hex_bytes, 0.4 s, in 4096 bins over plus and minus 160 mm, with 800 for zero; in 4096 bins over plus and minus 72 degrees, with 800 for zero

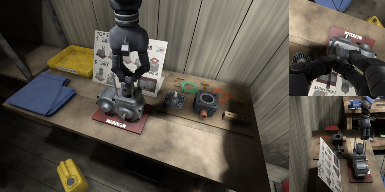R -45 320 386, -1 100 -1, -100 0 9, 0, tips 0 -9 175, 15 10 178, -15 1 176. Base. Camera 605, 0 74 68, 100 0 0

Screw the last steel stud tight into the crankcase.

8267C1802802802C8AFFF80077E84980088F840800840824800800800
